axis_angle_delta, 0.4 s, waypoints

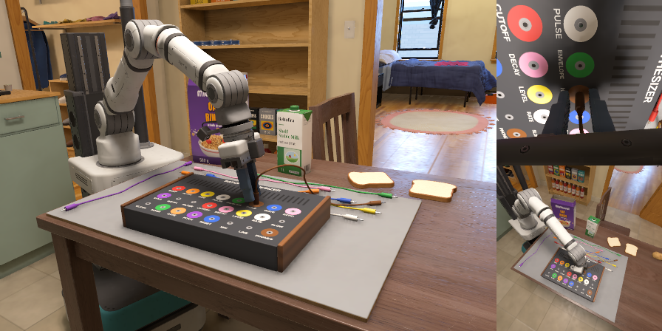R 782 2 82, 21 8 -97, -42 91 -1, 22. Base. Camera 1381 -498 392, -74 61 -30, 64 77 -3

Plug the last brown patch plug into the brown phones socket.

position: -1.4 0.2 9.8; rotation: 0.48 0.02 -0.88 14.7
base: 0.0 0.0 0.0
